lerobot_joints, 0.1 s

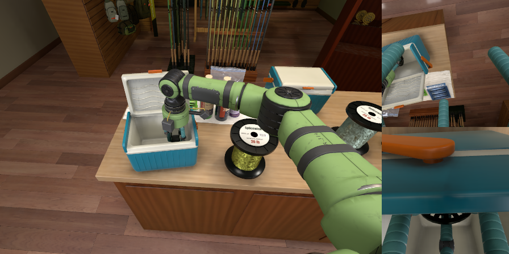R joints 79 19 -88 69 81 -85 -62, 560 -88 89, 0 0 -100, -93 -37 0, 47. L joints 146 35 -128 73 -48 103 -153, 476 263 458, 0 0 -100, 0 100 0, 102. Torso joints 793. Camera 127 -21 610, 66 -18 -73, -26 -97 0
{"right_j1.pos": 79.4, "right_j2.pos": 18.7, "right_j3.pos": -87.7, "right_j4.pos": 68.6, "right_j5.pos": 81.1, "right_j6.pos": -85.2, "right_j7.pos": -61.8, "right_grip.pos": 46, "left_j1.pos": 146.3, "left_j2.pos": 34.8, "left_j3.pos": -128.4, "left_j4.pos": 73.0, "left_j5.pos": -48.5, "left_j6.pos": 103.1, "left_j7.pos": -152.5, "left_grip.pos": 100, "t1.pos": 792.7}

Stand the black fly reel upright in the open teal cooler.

{"right_j1.pos": 79.4, "right_j2.pos": 18.7, "right_j3.pos": -87.7, "right_j4.pos": 68.6, "right_j5.pos": 81.1, "right_j6.pos": -85.2, "right_j7.pos": -61.8, "right_grip.pos": 61, "left_j1.pos": 146.3, "left_j2.pos": 34.8, "left_j3.pos": -128.4, "left_j4.pos": 73.0, "left_j5.pos": -48.5, "left_j6.pos": 103.1, "left_j7.pos": -152.5, "left_grip.pos": 100, "t1.pos": 792.7}
